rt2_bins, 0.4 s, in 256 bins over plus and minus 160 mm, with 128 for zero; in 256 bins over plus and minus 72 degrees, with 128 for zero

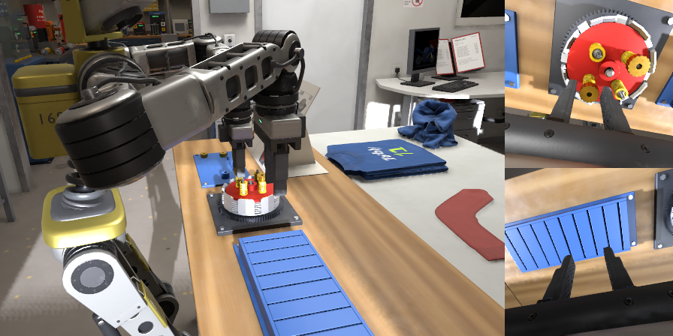R 261 -384 202, 1 0 -100, 19 98 1, 40. L 314 -85 107, 0 0 -100, -19 -98 0, 33. Base. Camera -13 -915 468, 37 85 -37, 91 -41 -2

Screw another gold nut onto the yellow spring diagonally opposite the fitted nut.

0 128 128 128 128 128 128 161 128 128 128 128 128 171 254 128 128 128
